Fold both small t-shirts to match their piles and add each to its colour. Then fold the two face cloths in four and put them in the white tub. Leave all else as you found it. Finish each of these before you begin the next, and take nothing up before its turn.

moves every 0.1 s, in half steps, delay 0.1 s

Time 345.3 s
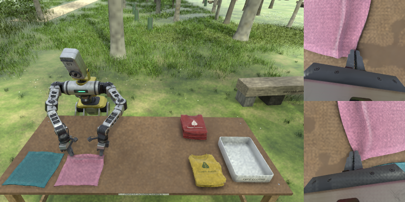C533 R372761476518598491501491400003e317699538 L422760477483598490497510599003e454702553

R494470563504500501500 L498482563506500500500
R495472572504500501500 L500478571
R497478575504500501500 L498478575504500499500
R496482577506500500500 L500480576506500502500
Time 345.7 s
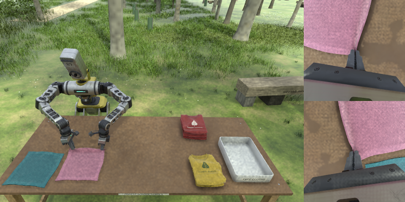C533 R371755491517598493501493400003e304691537 L422756493483598493497507600003e464700561

R496482577506500500500 L498480575506500500500
R497480575506500500500 L498480577506500500500
R498480575506500500500 L498478575506502500500
R499478573506500500500 L498476575506502500500
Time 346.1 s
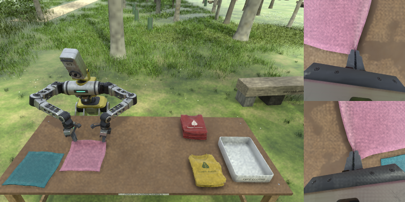C533 R371751505517598497501496400003e296686538 L422752507483598496497503600003e472699570

R497476573506498502500 L498472575506500500500
R497474573506498502500e486468510 L499472573506500500500
R497472573506500500500 L499472573506500500500
R497472573506500500500 L499472573506500500500e520488540
